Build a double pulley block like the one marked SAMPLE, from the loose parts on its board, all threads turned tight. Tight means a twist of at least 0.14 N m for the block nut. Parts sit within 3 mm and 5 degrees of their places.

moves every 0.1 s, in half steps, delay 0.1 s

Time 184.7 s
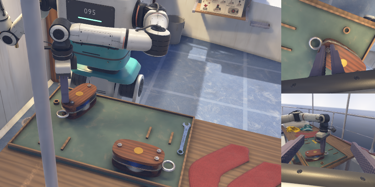C536 R387612542561507421421508440128e356681608 L446676477500600500501500600012e521616482

L498502501500608500500
L498502501500608500500
L500502500500608500500
L500502500500608500500
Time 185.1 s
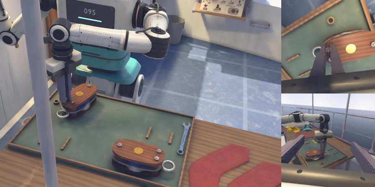C536 R387612542561507421421508440128e356681608 L446676477500600500574500567012e521617482

L500502500499608498500
L500502500499608498500
L500502500500608500500
L500502500500608500500
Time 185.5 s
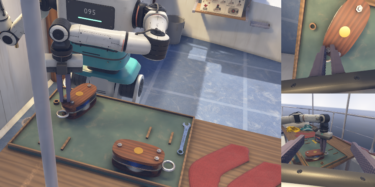C536 R387612542561507421421508440128e356681608 L446676477500600500600500491012e521619481

L500502500500608500500
L500502500500608500500e500498500
L500502500500582500500
L500502500500538500500
